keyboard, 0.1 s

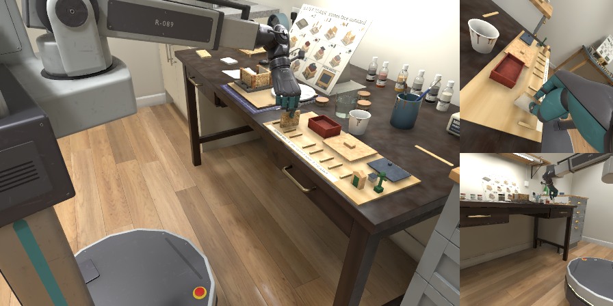R 177 453 929, 1 100 0, 25 0 -97, 0, tips 17 43 120, 17 61 122, 6 36 84, -8 30 74, -17 31 66. Base. Camera 1267, -1 54 84, 100 2 0

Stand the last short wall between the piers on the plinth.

> index 0 -1 -1 middle 0 0 -1 little 0 0 -1
